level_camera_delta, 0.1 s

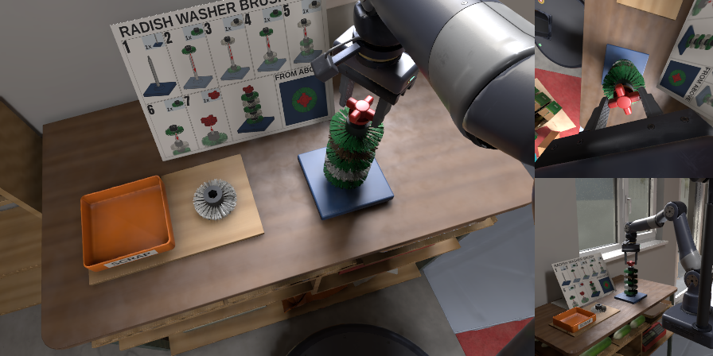R 122 472 369, 0 100 1, -72 0 69, 53. Base. Camera 718, -6 88 46, 100 6 0

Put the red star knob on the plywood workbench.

R500497500500501500487 B500500500
